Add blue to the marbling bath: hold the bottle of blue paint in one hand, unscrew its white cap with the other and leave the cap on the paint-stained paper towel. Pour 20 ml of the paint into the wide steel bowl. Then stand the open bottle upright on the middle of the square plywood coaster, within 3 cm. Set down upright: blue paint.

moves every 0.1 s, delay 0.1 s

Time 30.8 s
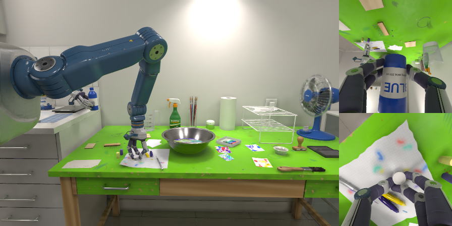C512 R461595480500600500415500553004t500490642i512525647m488497638e481471432 L385544547581558491511500599039t500527645i512471646m488472646e322477475

Rt500482503i500502499m500529508
Rt500481503i500503499m500530508
Rt500485502i500504500m500527505
Rt500494500i500504500m500510501
Ri500504501m500507501
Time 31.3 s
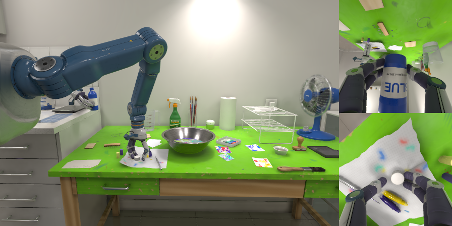C512 R461595480500600500415501553038t500471645i512526646m488526646e481471432 L385544547581558491511500599039t500528645i512471646m488473646e322477475

R501498492t500501500
R501497492t500503500i500499500m500499500
R502493492t500510498i500493499m500493499
R502487492t500516496i500487497m500487497
R500481493500501500500t500513496
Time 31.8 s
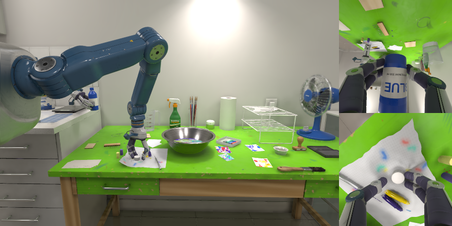C512 R461594480501600500415501553032t500476644i512525646m488525646e482471431 L385544548581558491511500599039t500528645i512471646m488473646e322477475

R498477493500504500500t500493502i500505501m500505501
R496475495501507500500
R492474497503511500500
R488476499505515500500i500504501
R484478500506519500500
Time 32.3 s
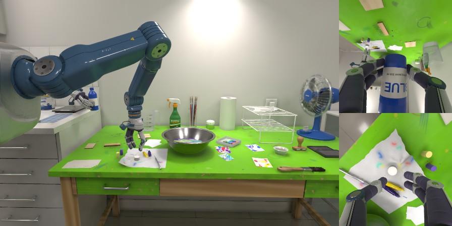C512 R457582482501600504423498564037t500473645i512527646m488527646e484469422 L385544547581558491511500599039t500528645i512471646m488473646e322477475

R483480501506520500500
R483481501507521500500
R484482501507521501500
R485482501508521501500
R487482501508520501500
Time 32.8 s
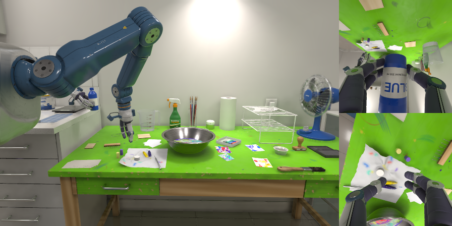C512 R447572487505599516452488587038t500472646i512527647m488527646e477457425 L385544547581558491511500599039t500528645i512471646m488473646e322477475

R487482501508520502500
R488483500507519502500
R491486499506516502500
R494489498505513502500
R497492497503509501500
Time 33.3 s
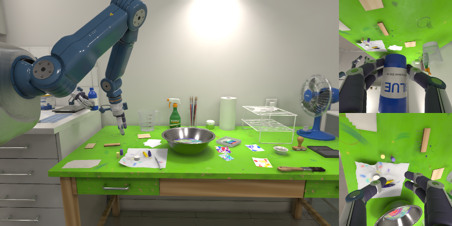C512 R440563490510596527483475595039t500472646i512527647m488527646e464444428 L385544547581558491511500599039t500528645i512471646m488473646e322477475

R499496496502505501500
hold
R502500496500501500500
hold
hold
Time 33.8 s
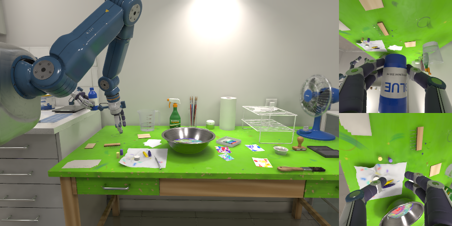C512 R439561490511595529490472596039t500472646i512527647m488527646e460440429 L385544547581558491511500599039t500528645i512471646m488473646e322477475

hold
hold
hold
hold
R502500496
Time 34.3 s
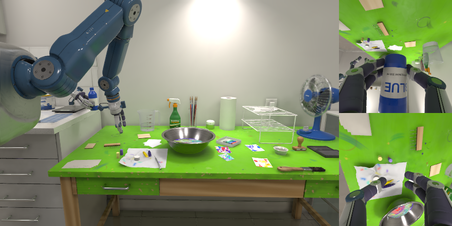C512 R439561490511595529490472595039t500472646i512527647m488527646e459440429 L385544547581558491511500599039t500528645i512471646m488473646e322477475

hold
hold
hold
R502500496
R499498500501503503500
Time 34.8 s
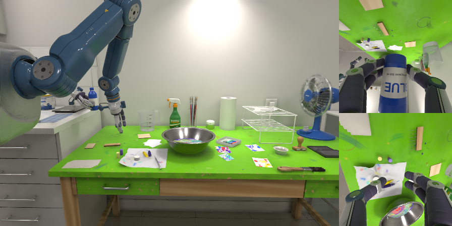C512 R439561491511595529490472596039t500472646i512527647m488527646e459440429 L385544547581558491511500599039t500528645i512471646m488473646e322477475

R493495508504509508500
R484491518507516513500
R476485528510521519500
R466479537512525526500
R460473542513527531500
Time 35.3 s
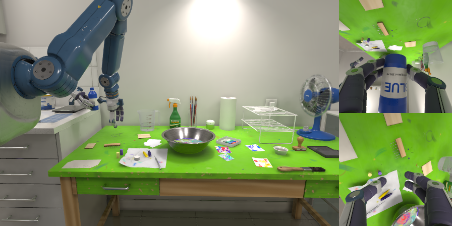C512 R430555502498592539522463590039t500472646i512527647m488527646e451436431 L385544547581558491511500599039t500528645i512471646m488473646e322477475

R456465545513526534500
R452458546513524537500
R452456540511520537500
R455456533508515535500
R463461524506509529500
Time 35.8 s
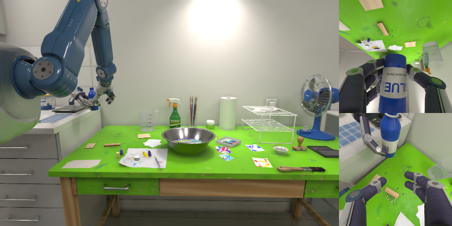C512 R405534528468571562576480562039t500472646i512527647m488527646e430429435 L385544547581558491511500599039t500528645i512471646m488473646e322477475

R471469516504506522500
R483482507502503513500
R493492502
R498498499501500502500
hold
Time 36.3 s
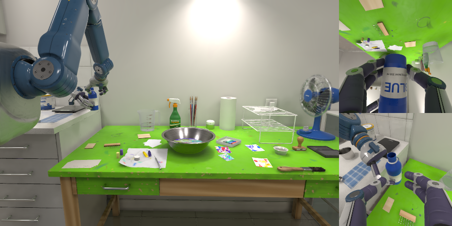C512 R394522535455558568583500555039t500472646i512527647m488527646e421428435 L385544547581558491511500599039t500528645i512471646m488473646e322477475

hold
hold
R500499497
R499500498t500488500i500512500m500512500
R497503500t500485500i500515500m500515500
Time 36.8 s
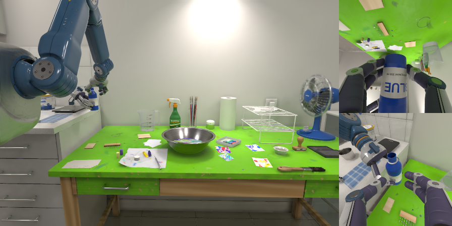C512 R394522535455558568583500555039t500472646i512528647m488528646e422428435 L385544547581558491511500599039t500528645i512471646m488473646e322477475

R493507503501500499500
R489510507502500498500t500493500 Lt500468487i500529489
R486512510502500497500
R487513511
R489512511
